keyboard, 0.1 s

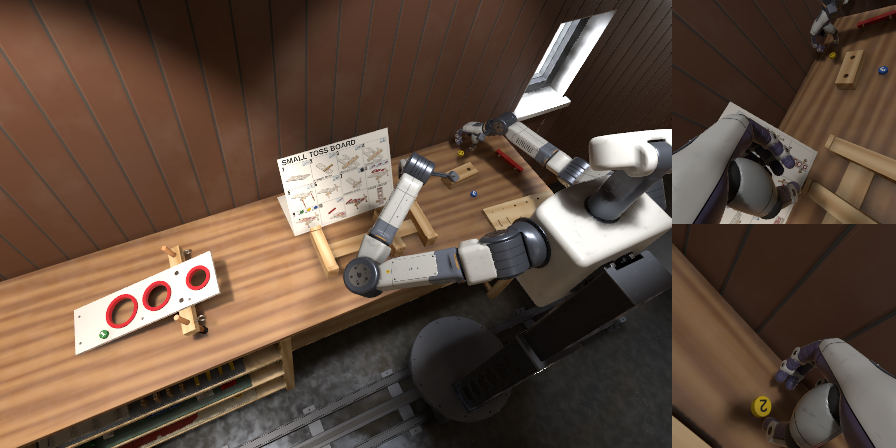R 617 1297 1260, 0 100 0, -63 0 78, 40, tips 15 19 124, 24 75 125, 6 74 125, -9 40 66, -21 39 59. L 305 1060 846, 0 100 -1, -19 -1 -98, 14, tips 15 -32 124, 21 -62 125, 4 -62 125, -12 -62 121, -27 -64 109. Base. Camera 1362, 5 84 55, 100 -6 0

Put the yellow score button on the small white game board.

R> f4
